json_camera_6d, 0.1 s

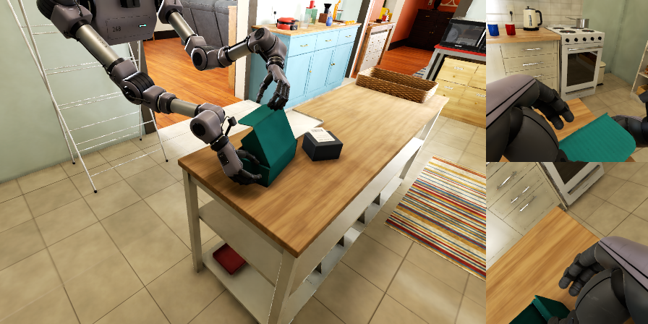R 44 25 852, 78 27 57, 2 90 -45, 35, tips 16 21 124, 23 72 125, 5 72 125, -13 72 122, -33 73 109. L 76 -208 887, -49 87 9, -60 -41 68, 49, tips 15 -15 125, 23 -79 126, 5 -79 125, -14 -79 122, -35 -79 110. Base. Camera 592, 5 -81 -58
{"right": {"position": [0.044, 0.025, 0.852], "rotation": [0.626, -0.356, -0.694, 0.015, 0.895, -0.445], "gripper": 0.035, "thumb": [0.016, 0.021, 0.124], "index": [0.023, 0.072, 0.125], "middle": [0.005, 0.072, 0.125], "ring": [-0.013, 0.072, 0.122], "little": [-0.033, 0.073, 0.109]}, "left": {"position": [0.076, -0.208, 0.887], "rotation": [-0.633, -0.277, -0.723, -0.602, -0.412, 0.684], "gripper": 0.049, "thumb": [0.015, -0.015, 0.125], "index": [0.023, -0.079, 0.126], "middle": [0.005, -0.079, 0.125], "ring": [-0.014, -0.079, 0.122], "little": [-0.035, -0.079, 0.110]}, "base": [0.000, 0.000, 0.000]}

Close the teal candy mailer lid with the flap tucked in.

{"right": {"position": [0.042, 0.027, 0.856], "rotation": [0.631, -0.354, -0.690, 0.014, 0.895, -0.446], "gripper": 0.035, "thumb": [0.011, 0.022, 0.124], "index": [0.022, 0.072, 0.125], "middle": [0.005, 0.071, 0.125], "ring": [-0.013, 0.072, 0.122], "little": [-0.034, 0.072, 0.109]}, "left": {"position": [0.075, -0.208, 0.889], "rotation": [-0.630, -0.275, -0.726, -0.607, -0.410, 0.681], "gripper": 0.049, "thumb": [0.015, -0.015, 0.125], "index": [0.024, -0.079, 0.126], "middle": [0.005, -0.079, 0.125], "ring": [-0.014, -0.079, 0.122], "little": [-0.034, -0.079, 0.110]}, "base": [0.000, 0.000, 0.000]}
